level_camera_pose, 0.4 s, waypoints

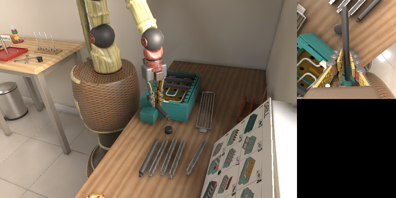R -2 541 790, 0 100 0, -89 0 -45, 15. Base. Camera 1458, -3 55 83, 100 6 0
R499635448500600500411500455015 B500500500

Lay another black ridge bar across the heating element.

R509633472500600500438500421008
